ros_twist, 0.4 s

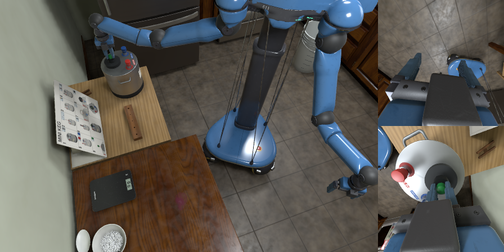R 150 -864 276, 0 0 -100, 44 -90 0, 22. L 526 472 85, 0 0 -100, 0 -100 0, 94. Base. Camera 1053 -87 1250, -50 -17 -85, -29 96 -3

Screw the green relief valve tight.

right_twist: {linear: {x: -0.002, y: -0.001, z: 0.000}, angular: {x: 0.00, y: 0.00, z: -1.06}}
right_gripper: {position: 0.000}
left_twist: {linear: {x: 0.000, y: 0.000, z: 0.000}, angular: {x: 0.00, y: 0.00, z: 0.00}}
left_gripper: {position: 0.094}
cmd_vel: {linear: {x: 0.000, y: 0.000}, angular: {z: 0.000}}
